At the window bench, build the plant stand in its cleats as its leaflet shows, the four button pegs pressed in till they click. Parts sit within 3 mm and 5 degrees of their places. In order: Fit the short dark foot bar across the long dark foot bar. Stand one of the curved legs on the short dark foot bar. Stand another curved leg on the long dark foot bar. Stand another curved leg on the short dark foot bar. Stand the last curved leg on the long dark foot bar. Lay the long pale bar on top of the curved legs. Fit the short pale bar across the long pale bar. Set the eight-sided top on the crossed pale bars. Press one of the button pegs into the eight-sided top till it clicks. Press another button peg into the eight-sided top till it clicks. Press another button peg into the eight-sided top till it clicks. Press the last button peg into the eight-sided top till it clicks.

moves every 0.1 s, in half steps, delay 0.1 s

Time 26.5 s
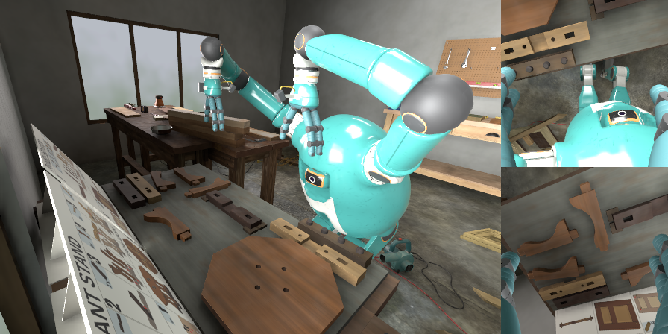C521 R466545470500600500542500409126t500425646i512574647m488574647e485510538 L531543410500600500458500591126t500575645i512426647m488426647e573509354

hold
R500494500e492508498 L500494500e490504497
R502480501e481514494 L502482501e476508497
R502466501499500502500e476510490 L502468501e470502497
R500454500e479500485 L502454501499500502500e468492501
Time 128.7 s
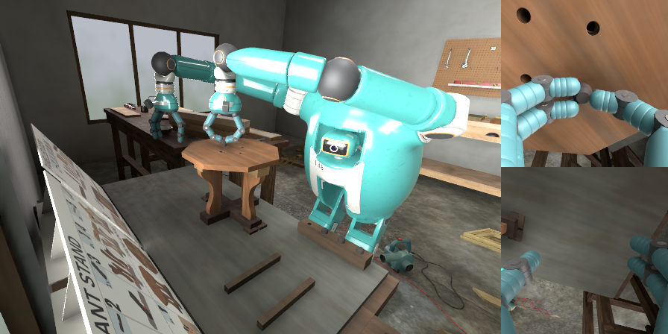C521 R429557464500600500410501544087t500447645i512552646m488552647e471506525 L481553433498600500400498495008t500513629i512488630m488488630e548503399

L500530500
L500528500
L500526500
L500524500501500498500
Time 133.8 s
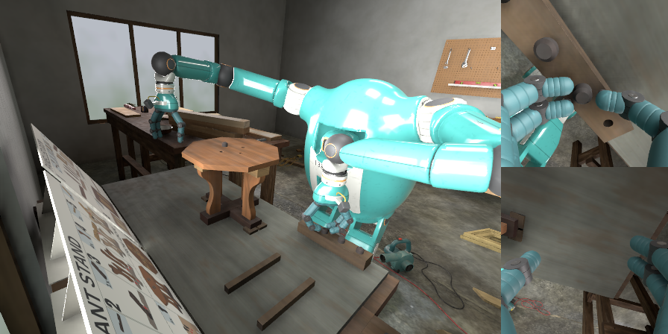C521 R429557464501600500410501544087t500447645i512552646m488552647e471506525 L554600394500600500400500494019t500519630i512483630m488483631e602530337

hold
Lt500496500i500504500m500504500
Lt500495500i500505500m500505500
Lt500495500i500505500m500505500
Lt500496500i500504500m500504500
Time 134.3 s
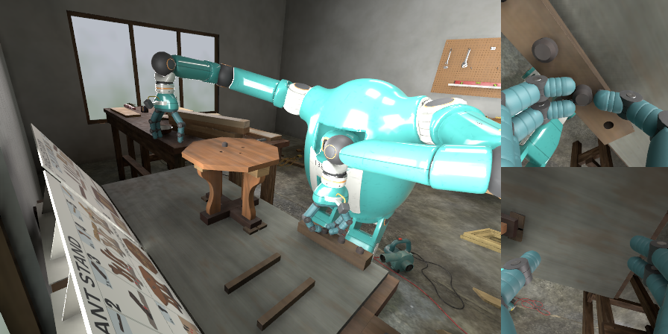C521 R429558464501600500410501544087t500447645i512552646m488552647e471506525 L555600394500600500400500494012t500515630i512486631m488486631e602530337

Lt500498498i500502498m500502498
Lt500496496i500504497m500504497
L500500500t500495496i500505497m500505497
L500498500
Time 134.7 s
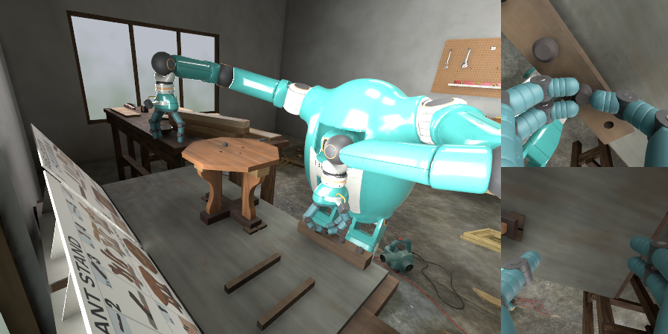C521 R429558464501600500410501544087t500447645i512552646m488552647e471506525 L555600394500600500400500494009t500513628i512487630m488488630e602530337

L500494500t500495498i500506498m500505498
L499488497i500506497
L499478497i500507497
L498456499t500494497i500508496
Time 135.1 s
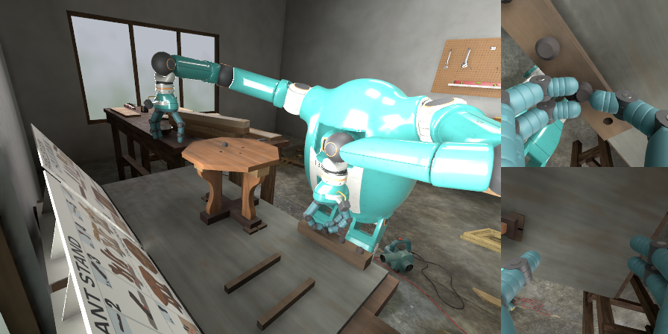C521 R429558464501600500410501544087t500447645i512552646m488552647e471506525 L555597394500600500400500494008t500513629i512487631m488490629e602528337

L498432499
L493408502i500507497m500502500e497436501
L486390504t500495498i500506497
L474384509
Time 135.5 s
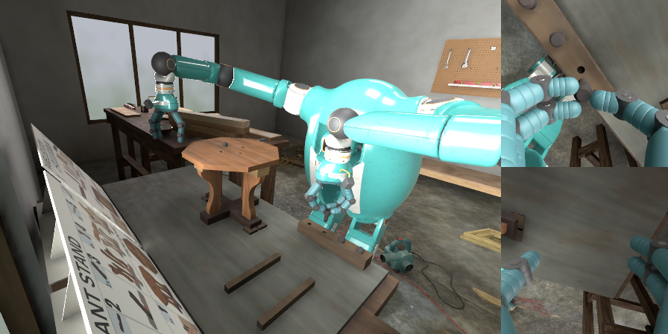C521 R429558464501600500410501544087t500447645i512552646m488552647e471506525 L553578394500600500400500494008t500513629i512487631m488490630e601515338

L462386513t500495497i500507496
L448392519t500494497i500508496m500503499
L436400524t500495498i500506497m500502500
L424412529t500496498m500501500
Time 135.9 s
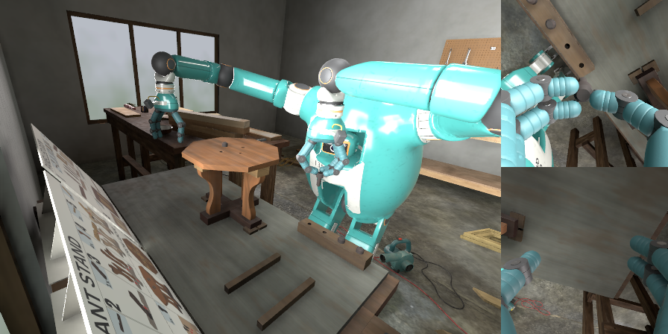C521 R429557464500600500410501544087t500447645i512552646m488552647e471506525 L541554397500600500400500494007t500513630i512487631m488490630e592503343

L415424532t500497498i500505497
L405436536i500505498m500499500e426460563
L398448538
L393460540
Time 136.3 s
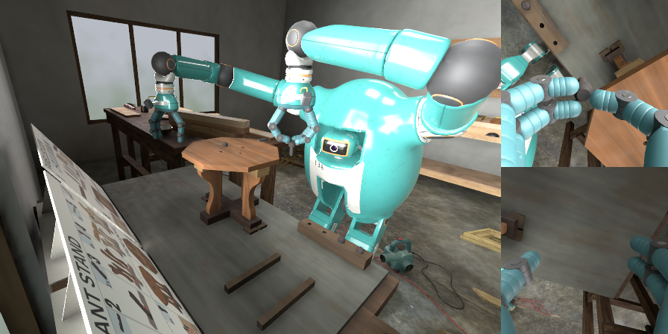C521 R429557464500600500410501544087t500447645i512552646m488552647e471506525 L521539405501600500400501494008t500513630i512487631m488489631e575495357

L391472542i500505497m500501500
L387484540
L389498541
L400514538
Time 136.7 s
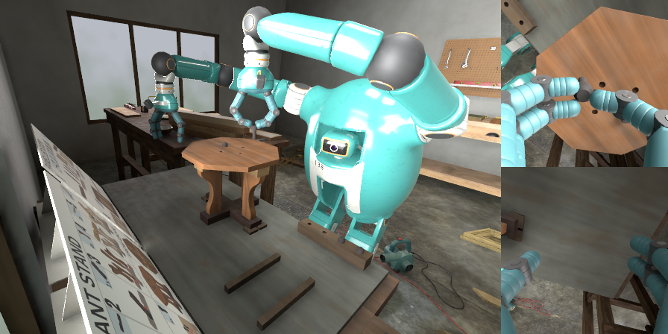C521 R429558464500600500410501544087t500447645i512552646m488552647e471506525 L496535414502600500400502494008t500513630i512487631m488489631e559493378

L410526533
L427536526
L454546513
L475542505
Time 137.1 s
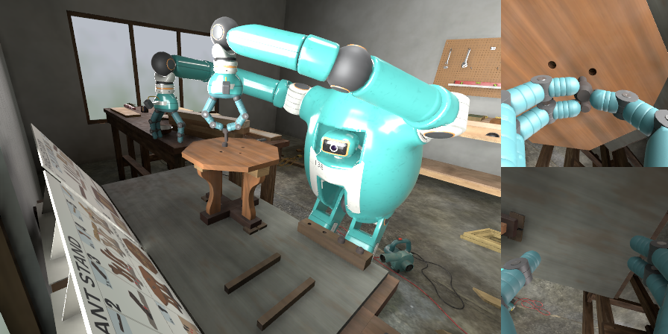C521 R429558464501600500410501544087t500447645i512552646m488552647e471506525 L481543420502600500400502494008t500514630i512487631m488489631e550498396

L489522501
Lt500498498i500504498m500500501
hold
hold
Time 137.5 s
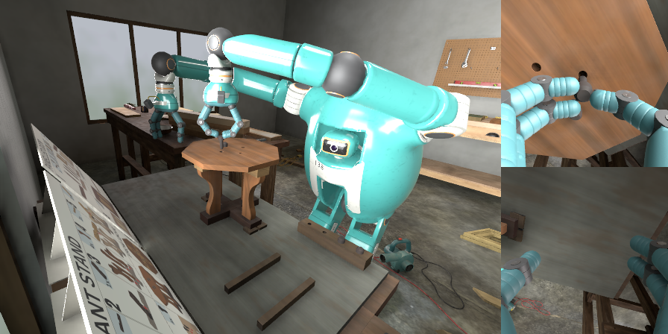C521 R429557464500600500410501544087t500447645i512552646m488552647e471506525 L480546420501600500400501494008t500514630i512487631m488489632e549500397

L501508498499500504500t500498499m500502498
L501514498498500506500
L501512498
L500510500499500502500
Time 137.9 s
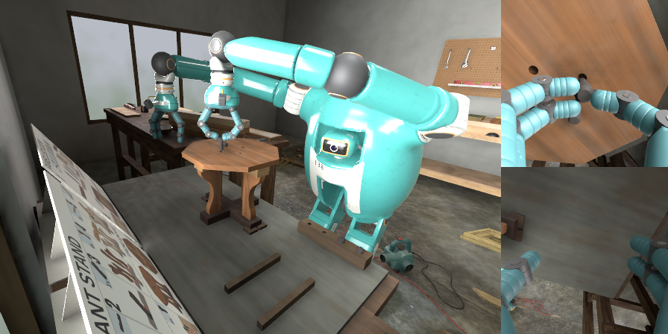C521 R429558464501600500410501544087t500447645i512552646m488552647e471506525 L480548419498600499400498494008t500514630i512488631m488490631e550500394

L500510500t500497498m500501499
L500510500t500496498
hold
hold
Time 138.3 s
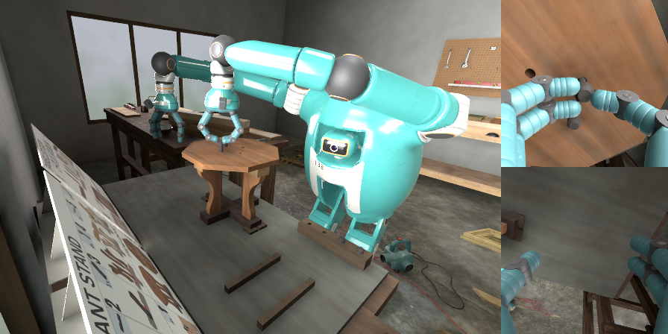C521 R429558464501600500410501544087t500447645i512552646m488552647e471506525 L480550419498600499400498494008t500514630i512488630m488490630e550501393

Li500504498
hold
L500502500t500495497i500505497m500502499
L502506501503500499500t500490494i500509495m500506497
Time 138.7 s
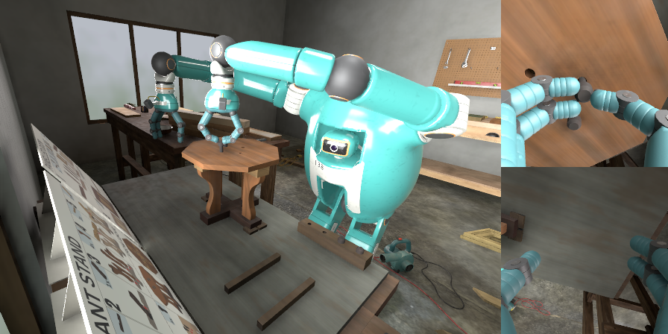C521 R429558464501600500410501544087t500447645i512552646m488552647e471506525 L480550420498600499400498494008t500514630i512488630m488490630e550501393

L502512501t500486491i500512493m500509495
L500518500501500498500t500485489i500513492m500510494
L500522500t500483488i500516491m500510495
L500522500
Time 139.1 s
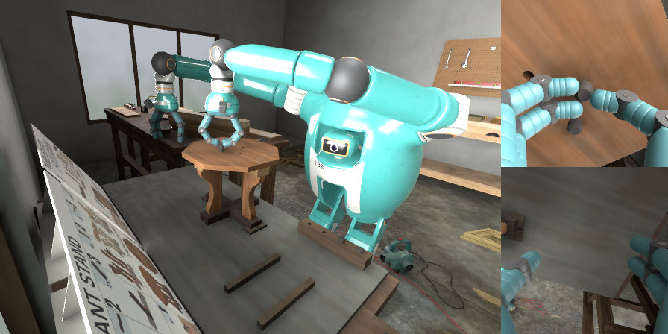C521 R429557464501600500410501544087t500447645i512552646m488552647e471506525 L480552420499600500400499494006t500513629i512486630m488493629e550503392

L500526500i500517490m500506497
L500534500t500482487i500519489m500505497
L500538500t500481487i500519491m500509494
L500526500
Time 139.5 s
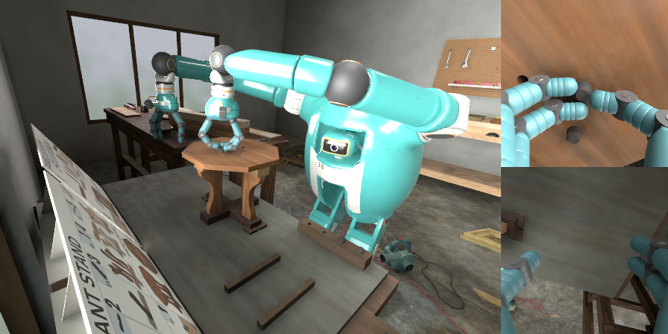C521 R429558464501600500410501544087t500447645i512552646m488552647e471506525 L480555420498600500400498494005t500513628i512485630m488496627e549504391

hold
Li500519491
hold
Lt500485491i500515494m500506496
L500518500t500495498i500506499m500502499
L500512500t500501500i500500501m500499500
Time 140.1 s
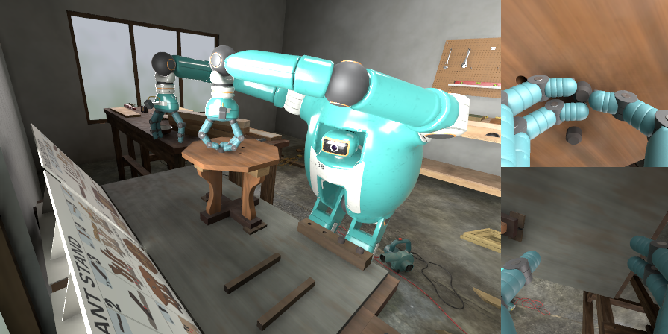C521 R429558464501600500410501544087t500447645i512552646m488552647e471506525 L480555420498600499400498494004t500513628i512485629m488497627e549504392

L500508500t500502500i500498500m500497500
L500502500t500504501i500497500m500496501
L503496499t500505501i500495500m500494501
L504488499t500505501m500487503
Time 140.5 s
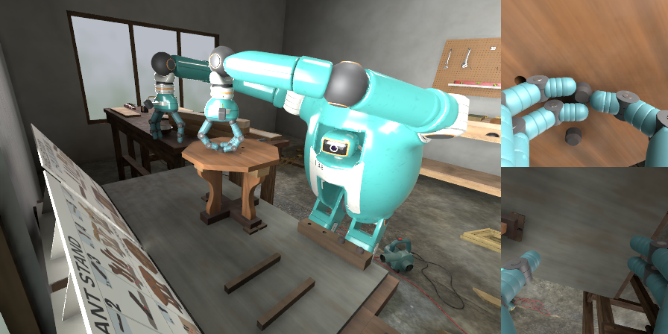C521 R429558464501600500410501544087t500447645i512552646m488552647e471506525 L480555420499600500400499494008t500515628i512484630m488495627e549504392

L513458493500498500500i500499500m500485503
L527432487500496500500t500501501i500501501m500490503
L556436475500494500500m500497502
L585456463501492498500
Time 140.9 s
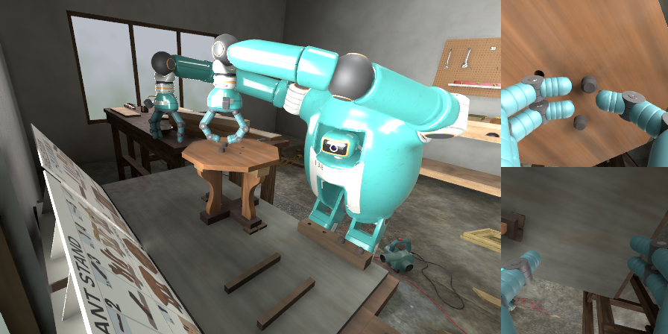C521 R429557464500600500410501544087t500447645i512552646m488552647e471506525 L485545418498600499400498492020t500519629i512481631m488482630e554497385

L600476454503492499500i500501500
L610490450503492499500
L612504449501492498500
L612512451501492498500
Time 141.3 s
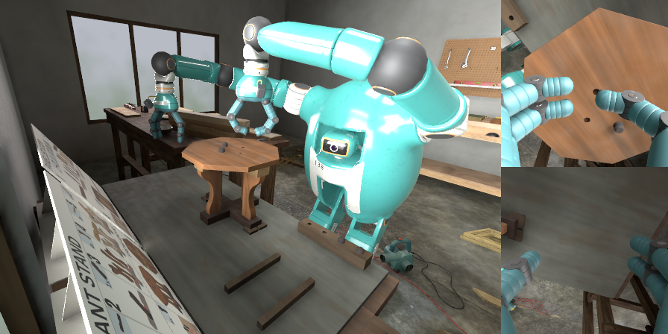C521 R429557464501600500410501544087t500447645i512552646m488552647e471506525 L507540408498600500401498486019t500518630i512482631m488483631e569495362

L612522451501492496500
L609530452501492496500
L605542453501492498500
L600552454501492498500
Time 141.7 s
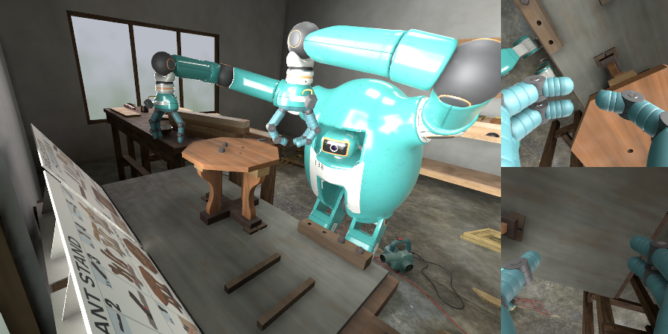C521 R429557464501600500410501544087t500447645i512552646m488552647e471506525 L531545398498600500402498480018t500518630i512482631m488483631e589498346

L595562458501494498500
L588574460501494498500
L576586465501492496500e581534469
L564596470501492496500
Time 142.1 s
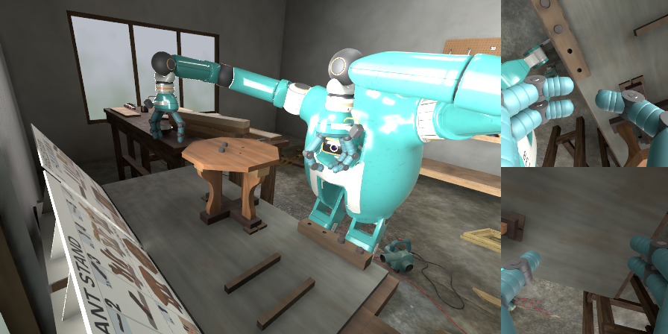C521 R429557464501600500410501544087t500447645i512552646m488552647e471506525 L552560389499600500403499475018t500518630i512482631m488483631e609506337

L549608477501494498500
L534614483500494500500
L518598489500494500500
L508574494498496499500
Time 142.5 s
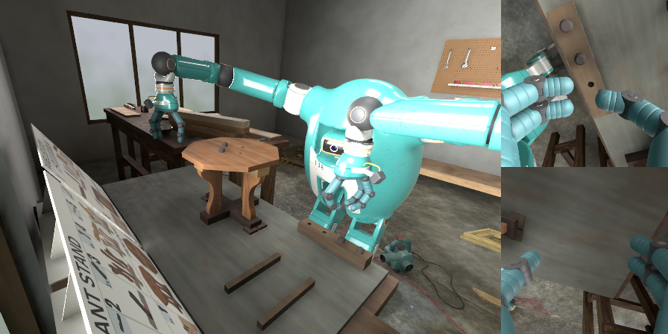C521 R429557464501600500410501544087t500447645i512552646m488552647e471506525 L562583385500600501405500470018t500518630i512482631m488483631e617518334

L503542499
L500516500
hold
hold
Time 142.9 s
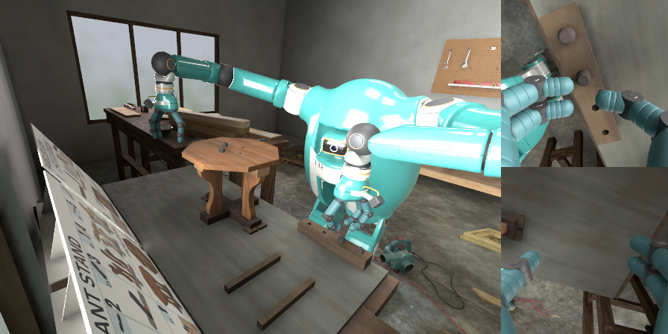C521 R429557464500600500410501544087t500447645i512552646m488552647e471506525 L563591384500600500405500469018t500518630i512482631m488483631e617521334

L500516500
L500532500501500498500e496512499
L500536500
L498530499
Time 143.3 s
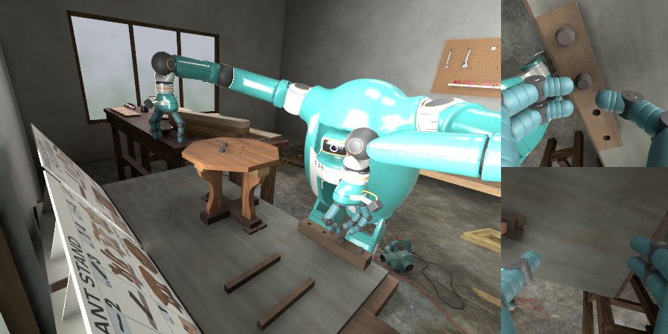C521 R429558464501600500410501544087t500447645i512552646m488552647e471506525 L563595384501600500405501469018t500518630i512482631m488483631e616524334

L500524500
L500516500
L500508500
hold
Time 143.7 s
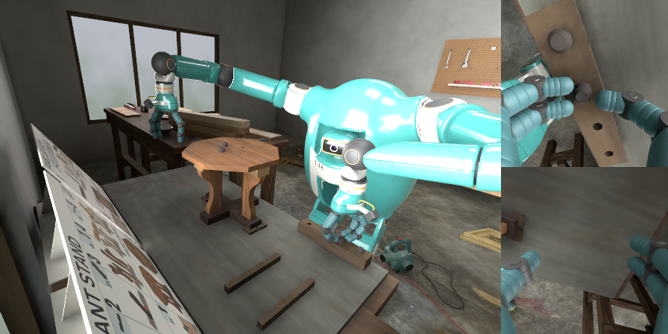C521 R429557464501600500410501544087t500447645i512552646m488552647e471506525 L563600384501600500405501469018t500518630i512482631m488483631e615526334

hold
Lt500496500i500505500m500504500
Lt500495500m500505500
Li500505500m500505500
Lt500496500i500504500m500504500
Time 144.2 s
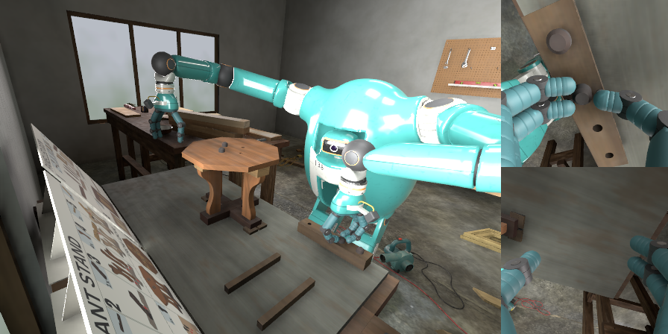C521 R429558464501600500410501544087t500447645i512552646m488552647e471506525 L563600384501600500405501469011t500515630i512486631m488486631e615526334

Lt500499499i500502499m500502499
Lt500495496i500505497m500505497
Lt500492494i500507495m500508495
L500498500t500493495i500506496
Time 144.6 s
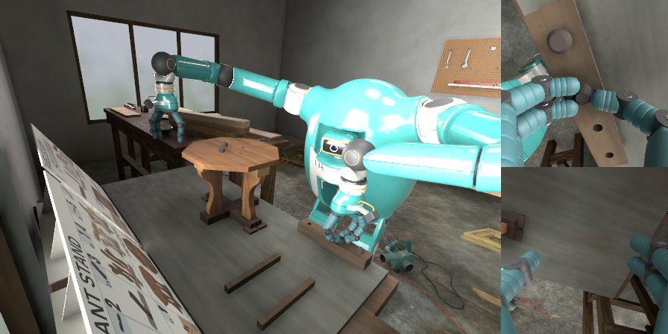C521 R429558464501600500410501544087t500447645i512552646m488552647e471506525 L563600384501600500405501469008t500513629i512488630m488487631e616526334

L500496500t500492496i500507497
L500488500
L501478498
L499458497t500493496i500506497
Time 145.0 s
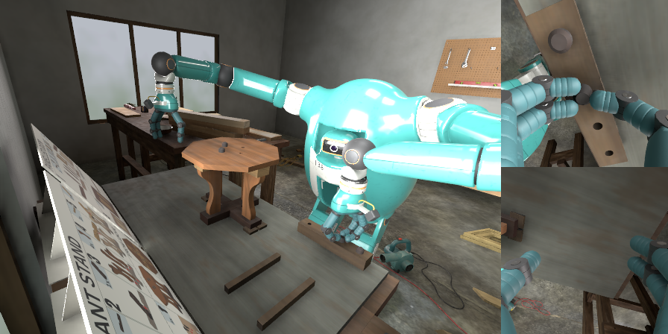C521 R429558464501600500410501544087t500447645i512552646m488552647e471506525 L563598384501600500405501469008t500513629i512489631m488487631e616525334

L498434499t500494497m500508496
L493410502i500505497m500507496
L488390505t500495497e496436505
L477386512i500504498e482434509
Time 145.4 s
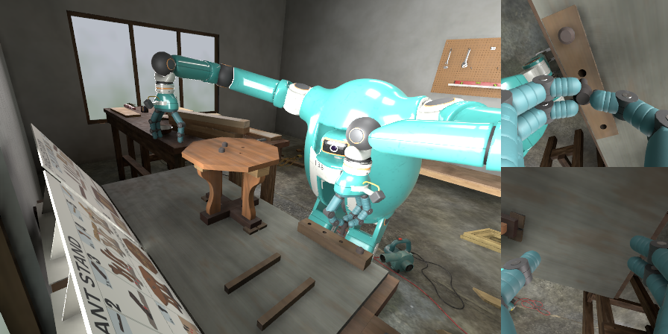C521 R429557464501600500410501544087t500447645i512552646m488552647e471506525 L562582384501600500405501469008t500513629i512489631m488487631e616514335

L467390517m500506497e466442515
L455394524t500495498e450446520
L442402530500502500500
L430412537
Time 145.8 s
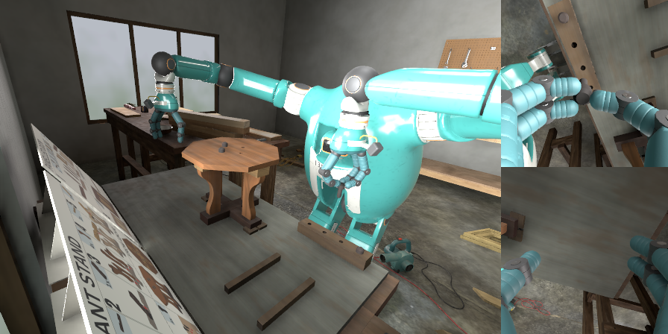C521 R429557464500600500410501544087t500447645i512552646m488552647e471506525 L553557388501600500405501469008t500513629i512489631m488487631e606502339

L422424541
L413436544
L405446548t500496498
L402460553
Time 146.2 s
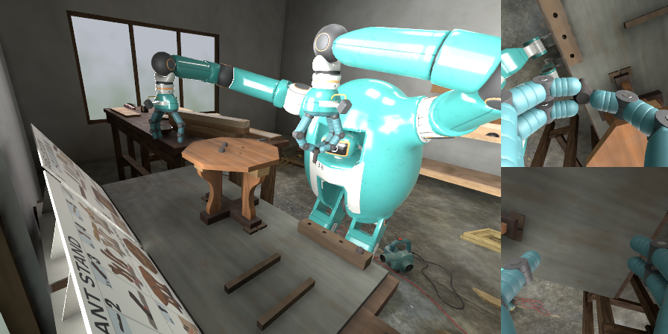C521 R429558464500600500410501544087t500447645i512552646m488552647e471506525 L535541397501600500405501469008t500513629i512489631m488487631e586494349

L399470555i500503498
L397484556
L395498555
L397518554
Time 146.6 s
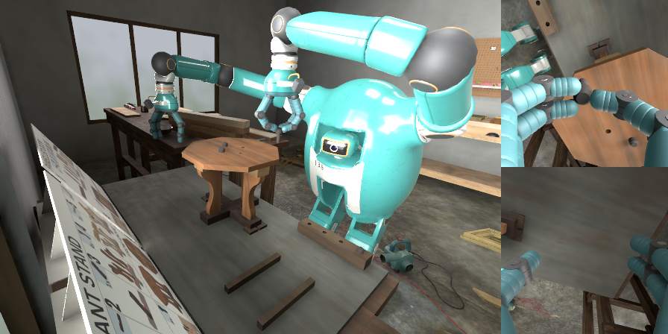C521 R429558464500600500410501544087t500447645i512552646m488552647e471506525 L512536409502600500405502469008t500513629i512489631m488487631e567492367

L405534550
L435546534
L466548515
L487532502
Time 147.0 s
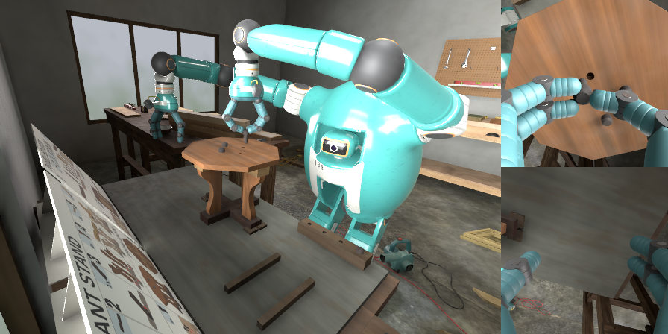C521 R429558464501600500410501544087t500447645i512552646m488552647e471506525 L495543418502600500405501469008t500513629i512489631m488487631e556497380

hold
hold
hold
L500504500501500504500
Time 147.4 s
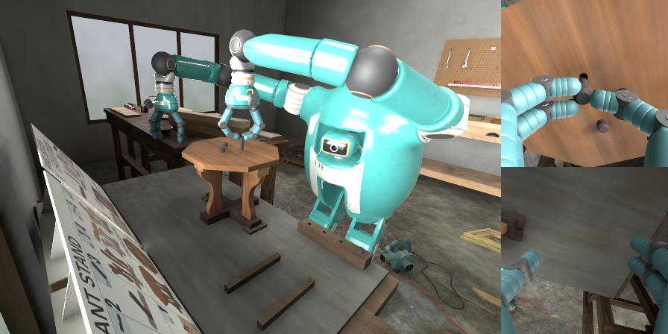C521 R429557464500600500410501544087t500447645i512552646m488552647e471506525 L494546419501600500405501469008t500513629i512489631m488487631e556498379

L501508498
L501510498499500502500
L500510500
L500510500
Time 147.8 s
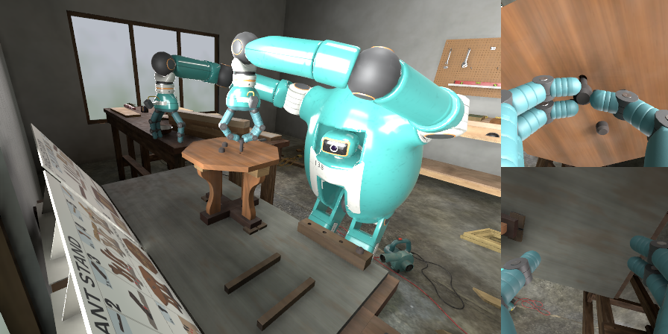C521 R429558464501600500410501544087t500447645i512552646m488552647e471506525 L494548418498600500405499469008t500513629i512489631m488487631e557499378

L500510500
L500508500
hold
hold
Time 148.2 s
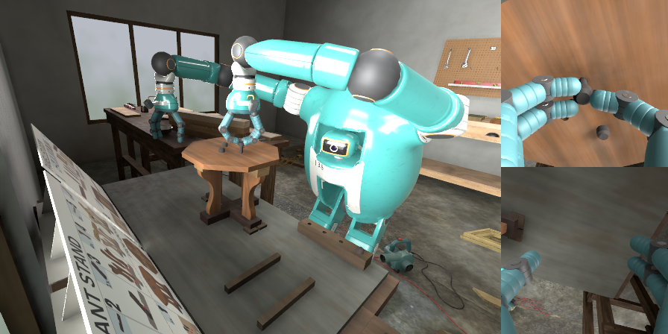C521 R429558464501600500410501544087t500447645i512552646m488552647e471506525 L494549418499600500405499469008t500513629i512489631m488487631e557499378

hold
L500508500t500491495i500507497m500510494
L500516500499500497500t500485490i500512493m500515490
L500518500t500482487i500515491m500518488
L500520500
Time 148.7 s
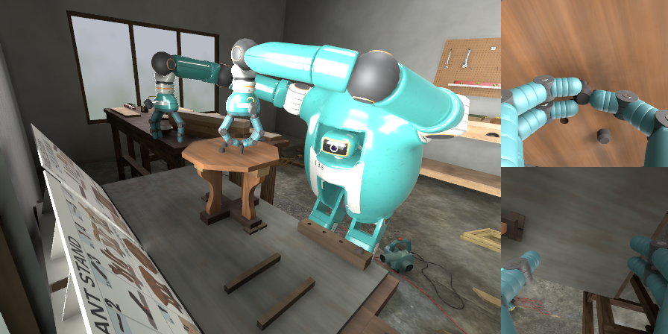C521 R429557464501600500410501544087t500447645i512552646m488552647e471506525 L494551418500600499405499469008t500513629i512490630m488487631e556501378

L500522500i500513492m500519487
L501522498i500507496m500521486
L501528498t500483489i500505498m500523486
L500532500
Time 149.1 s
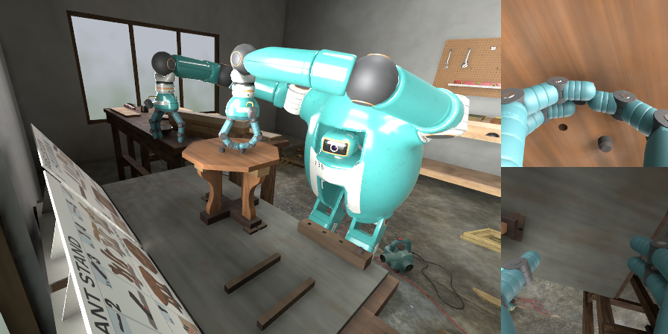C521 R429557464500600500410501544087t500447645i512552646m488552647e471506525 L494554418499600500405499469001t500511628i512500624m488484631e556502377

L500526500
Lt500483488m500522489
hold
hold
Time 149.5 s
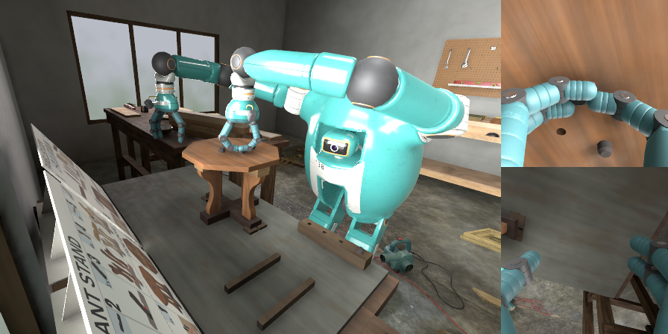C521 R429558464501600500410501544087t500447645i512552646m488552647e471506525 L494555418499600500405499469001t500511627i512502624m488484630e556503377

L502524501
L502526501
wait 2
L502518501t500488493i500502499m500518493
L502512501t500496498i500501499m500507498
L502508501t500501500i500499500m500500501
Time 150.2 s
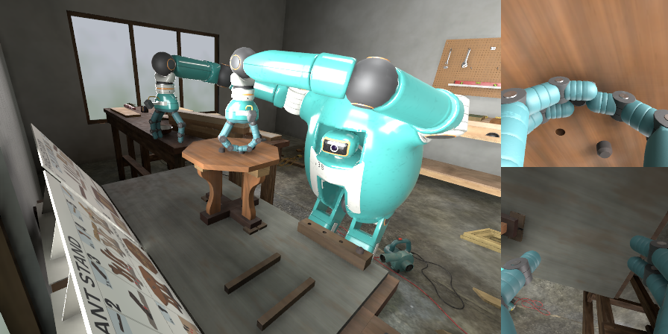C521 R429558464501600500410501544087t500447645i512552646m488552647e471506525 L494555418499600500405499469001t500510627i512502624m488483631e556503377

L502504501t500502500i500498500m500498500
L502500501t500504500i500496500m500496500
L504492499t500505501i500495501m500495500
L518466491t500506502i500484504
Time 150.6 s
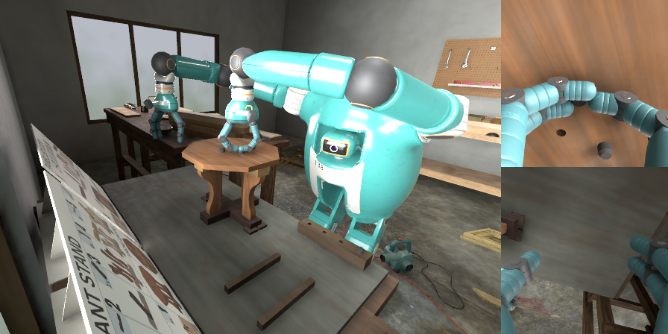C521 R429557464501600500410501544087t500447645i512552646m488552647e471506525 L494555418500600499405500469005t500513626i512500624m488482631e556502377

L536448480t500504502i500484505m500500499
L564468461i500488505m500503500
L590498446501500498500t500501501i500494503
L600518441t500501501i500497502e576502410
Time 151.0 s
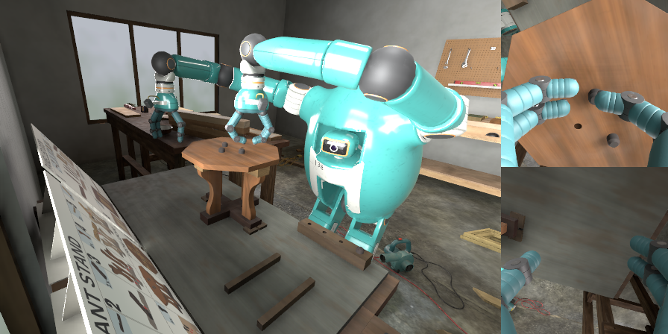C521 R429557464501600499410501544087t500447645i512552646m488552647e471506525 L505548412499600499405499469018t500518628i512485629m488481631e566498365

L600526441m500501500
L599534443
L597538444503500499500
L597542444
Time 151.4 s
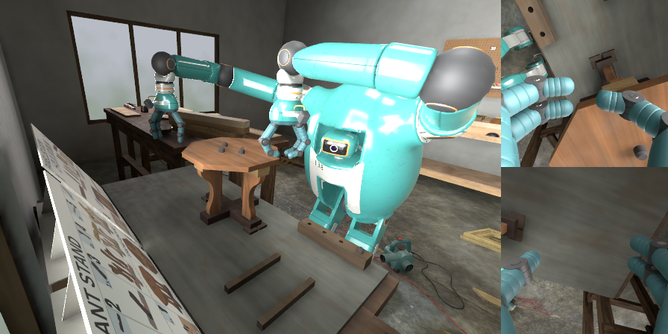C521 R429557464501600499410501544087t500447645i512552646m488552647e471506525 L527554400499600500405499470019t500519629i512483630m488482631e585501348

L595546444
L592550445
L590554446
L587560448e604518474
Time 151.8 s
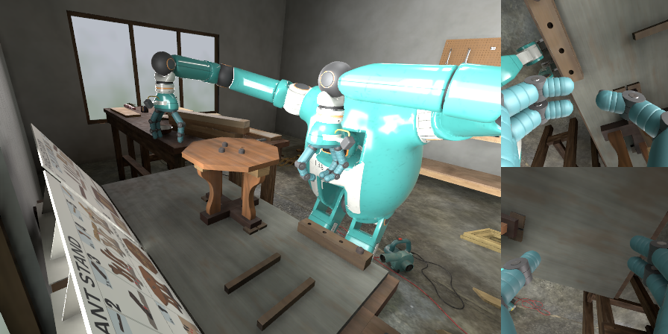C521 R429557464501600500410501544087t500447645i512552646m488552647e471506525 L549564388499600501405500469019t500519629i512483630m488482631e608507337

L584566451501500498500
L577576455
L564586461501498498500
L539578474
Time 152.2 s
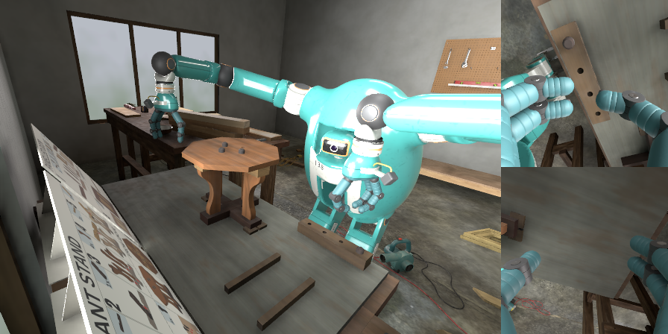C521 R429557464501600500410501544087t500447645i512552646m488552647e471506525 L567580378500600501405500469019t500519629i512483630m488482631e629513334

L519560487
L506534495
hold
hold
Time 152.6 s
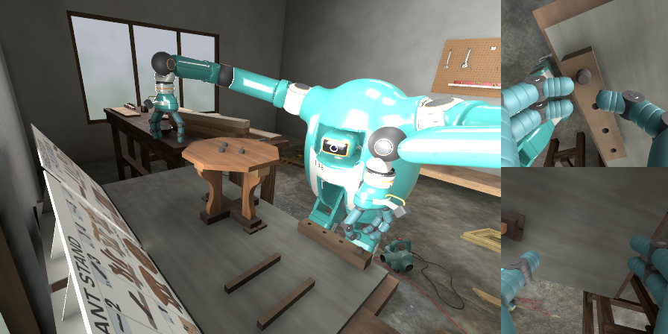C521 R429557464501600500410501544087t500447645i512552646m488552647e471506525 L571591375501600501405501469019t500519629i512483630m488482631e632517334

hold
hold
L500518500498502499500
L501534498
L501536498
